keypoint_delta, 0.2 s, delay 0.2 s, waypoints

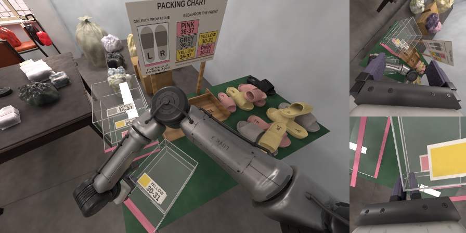R -178 557 101, 29 89 37, 79 0 -62, 11. L -339 5 105, -6 76 64, 45 -56 70, 94. Base. Head -36 52. Camera 659, 0 79 62, 100 0 0

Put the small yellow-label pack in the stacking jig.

R500500500509499494492499507 L500500499501501500499500501 B500500500 E500501
